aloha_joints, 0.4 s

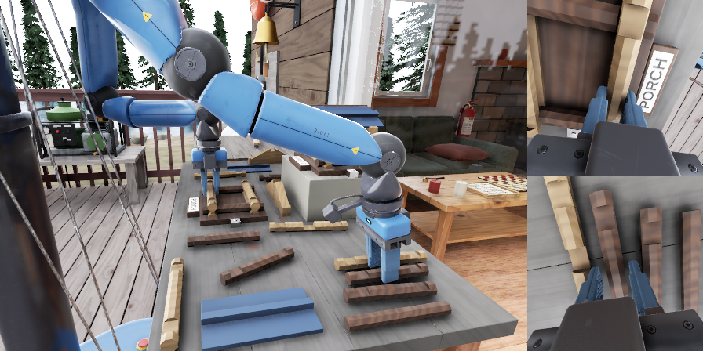R joints 9 35 38 2 -62 -9, 640 -299 29, 17 0 -98, 0 -100 0, 36. L joints -24 -12 105 0 -93 -67, 336 104 51, 0 0 -100, -100 0 0, 22. Torso joints 794. Base. Camera 314 -715 362, 20 93 -31, 98 -21 2
[-0.412, -0.214, 1.834, 0.000, -1.618, -1.164, 0.24, 0.158, 0.602, 0.660, 0.030, -1.088, -0.165, 0.38, 0.794, 0.000, 0.000, 0.000]

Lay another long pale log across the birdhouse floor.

[-0.409, -0.212, 1.812, 0.000, -1.598, -1.166, 0.38, 0.158, 0.636, 0.563, 0.031, -1.025, -0.167, 0.00, 0.794, 0.000, 0.000, 0.000]
